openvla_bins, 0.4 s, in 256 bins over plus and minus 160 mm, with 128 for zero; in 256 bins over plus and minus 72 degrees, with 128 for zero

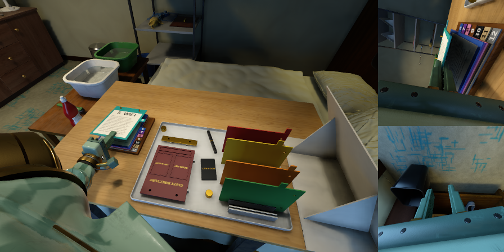R 314 914 375, 38 76 52, 4 -58 81, 30. L -288 35 658, 20 -61 77, -3 78 63, 2. Base. Head 39 46. Camera 1361, 0 -70 -72

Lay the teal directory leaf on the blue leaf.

128 128 128 128 128 128 69 128 139 139 128 128 128 35 128 128 128 128 128
